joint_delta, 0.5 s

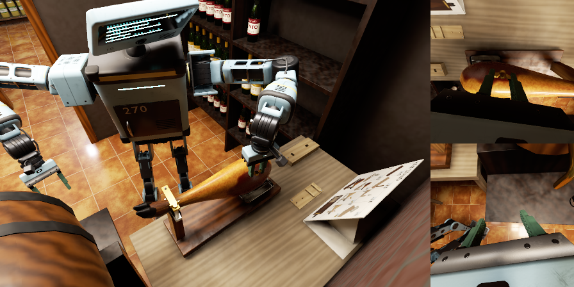R joints 18 108 -37 135 -106 22 8, 338 -368 175, 42 32 -85, 61 -79 1, 75. L joints 131 60 -115 101 -78 86 49, 462 365 295, -1 0 -100, 19 -98 -1, 32. Torso joints 488. Base. Camera 944 121 942, -70 14 -70, 19 98 1

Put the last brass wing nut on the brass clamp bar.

R499499500499500500500500 L536402520503563516811468 B500500500
